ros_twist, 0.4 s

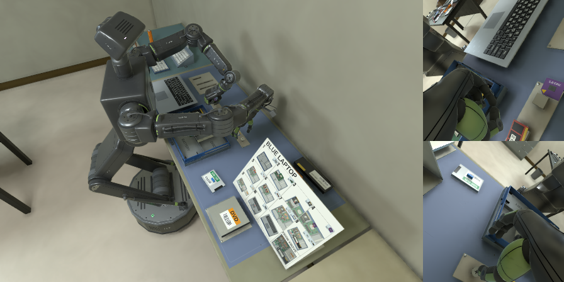R 493 -144 896, 0 0 -100, -96 -26 0, 56, tips 15 11 124, 24 82 126, 6 83 125, -10 40 66, -22 39 60. L 398 135 861, -1 0 -100, 97 -26 -1, 0, tips 18 -36 106, 19 -52 108, 6 -43 74, -10 -40 66, -22 -40 59. Base. Camera 225 -848 1737, 10 63 -77, 98 -19 -2

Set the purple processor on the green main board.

right_twist: {linear: {x: 0.000, y: 0.000, z: 0.000}, angular: {x: 0.00, y: 0.00, z: 0.00}}
right_gripper: {position: 0.056}
right_thumb: {thumb_x: 0.000, thumb_y: 0.000, thumb_z: 0.000}
right_index: {index_x: 0.000, index_y: 0.000, index_z: 0.000}
right_middle: {middle_x: 0.000, middle_y: 0.000, middle_z: 0.000}
right_ring: {ring_x: 0.000, ring_y: 0.000, ring_z: 0.000}
right_little: {little_x: 0.000, little_y: 0.000, little_z: 0.000}
left_twist: {linear: {x: 0.017, y: 0.066, z: 0.035}, angular: {x: 0.01, y: 0.00, z: 0.31}}
left_gripper: {position: 0.026}
left_thumb: {thumb_x: -0.005, thumb_y: 0.047, thumb_z: 0.003}
left_index: {index_x: -0.009, index_y: -0.060, index_z: -0.001}
left_middle: {middle_x: 0.000, middle_y: 0.000, middle_z: 0.000}
left_ring: {ring_x: 0.000, ring_y: 0.000, ring_z: 0.000}
left_little: {little_x: 0.000, little_y: 0.000, little_z: 0.000}
cmd_vel: {linear: {x: 0.000, y: 0.000}, angular: {z: 0.000}}
